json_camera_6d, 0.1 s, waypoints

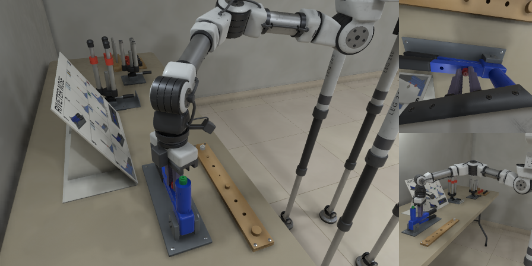R -58 115 625, -2 83 55, 65 43 -63, 15. Base. Camera 1293, 2 -84 -55
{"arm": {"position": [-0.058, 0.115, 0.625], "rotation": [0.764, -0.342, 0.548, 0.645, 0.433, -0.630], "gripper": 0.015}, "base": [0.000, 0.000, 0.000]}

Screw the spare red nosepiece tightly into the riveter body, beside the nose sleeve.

{"arm": {"position": [-0.058, 0.115, 0.625], "rotation": [0.983, -0.087, 0.164, 0.184, 0.546, -0.817], "gripper": 0.008}, "base": [0.000, 0.000, 0.000]}
